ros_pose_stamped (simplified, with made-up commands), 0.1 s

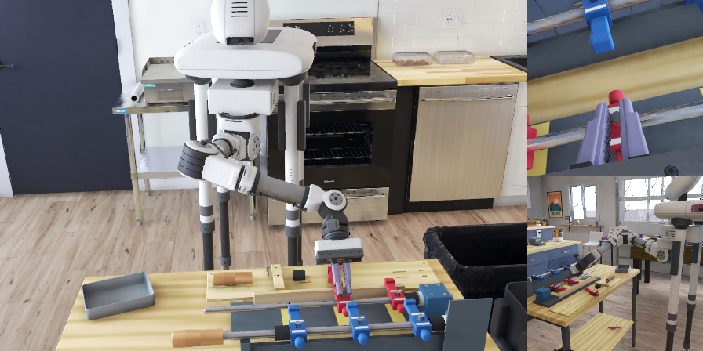R 776 335 911, 77 16 -62, 19 -98 -2, 11. Base. Camera 1898 308 1670, -91 -13 -39, -13 99 -2
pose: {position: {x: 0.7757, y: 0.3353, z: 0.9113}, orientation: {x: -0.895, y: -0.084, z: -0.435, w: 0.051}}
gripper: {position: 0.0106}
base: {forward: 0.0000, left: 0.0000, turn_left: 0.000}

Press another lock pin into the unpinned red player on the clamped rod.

pose: {position: {x: 0.7757, y: 0.3353, z: 0.8953}, orientation: {x: -0.897, y: -0.084, z: -0.432, w: 0.051}}
gripper: {position: 0.0069}
base: {forward: 0.0000, left: 0.0001, turn_left: 0.001}
